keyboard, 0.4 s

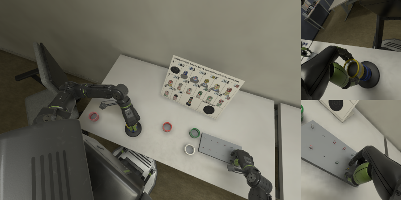R 467 838 36, 0 100 0, 37 0 93, 10, tips 15 29 124, 15 65 125, 6 44 74, -10 40 66, -22 39 59. L -114 758 214, 0 100 0, -45 0 90, 50, tips 15 -15 124, 24 -80 126, 6 -81 125, -10 -43 56, -22 -41 51. Base. Camera 877, 0 90 44, 100 0 0

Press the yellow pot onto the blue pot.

R> f2 x10 thumb 1 9 -2 index 2 -8 -2 middle 0 0 -4 ring 0 0 -4 little 0 0 -3 L> a1 f22 x15
